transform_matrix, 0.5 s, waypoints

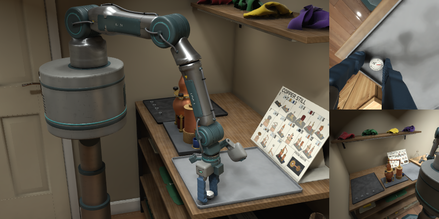R 417 -435 26, 9 4 -99, 87 49 10, 48. Base. Camera -52 -1567 825, 23 90 -36, 97 -26 -2
matrix: -0.490 0.867 0.092 0.417 0.872 0.488 0.042 -0.435 -0.008 0.101 -0.995 0.026; gripper: 0.048
base: 0.000 0.000 0.000

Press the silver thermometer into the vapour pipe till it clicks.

matrix: -0.490 0.867 0.091 0.416 0.872 0.488 0.043 -0.434 -0.007 0.100 -0.995 0.025; gripper: 0.024
